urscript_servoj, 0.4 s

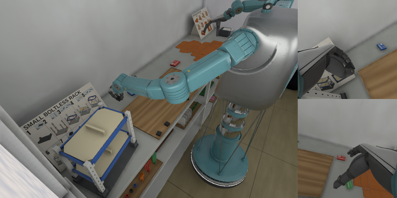R joints 57 91 -54 133 69 -50 67, 411 -301 354, 8 39 -92, 99 -15 2, 96, tips 15 -12 123, 21 106 124, 4 106 125. L joints 45 72 -52 71 92 -36 2, 523 530 204, 9 -22 -97, -98 -17 -6, 22, tips 15 -28 125, 22 -65 125, 4 -65 125. Torso joints 406. Base. Camera -159 935 835, 55 -52 -65, -72 -69 -6
servoj([0.9902, 1.5861, -0.9392, 2.3254, 1.1974, -0.8723, 1.1700]) # right
rq_move(0) # right
set_thumb([0.015, -0.012, 0.123]) # right
set_index([0.021, 0.106, 0.124]) # right
set_middle([0.004, 0.106, 0.125]) # right
servoj([0.7823, 1.2482, -0.9023, 1.2343, 1.6043, -0.6348, 0.0341]) # left
rq_move(196) # left
set_thumb([0.015, -0.028, 0.125]) # left
set_index([0.022, -0.065, 0.125]) # left
set_middle([0.004, -0.065, 0.125]) # left
set_torso([0.406])
set_base([0.000, 0.000, 0.0000])

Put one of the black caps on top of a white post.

servoj([0.9903, 1.5858, -0.9390, 2.3255, 1.1970, -0.8732, 1.1702]) # right
servoj([0.7936, 1.3700, -0.8053, 1.1536, 1.7540, -0.7194, -0.0850]) # left
rq_move(235) # left
set_thumb([0.015, -0.040, 0.121]) # left
set_index([0.021, -0.058, 0.123]) # left
set_middle([0.004, -0.060, 0.123]) # left
set_base([0.000, 0.000, 0.0001])
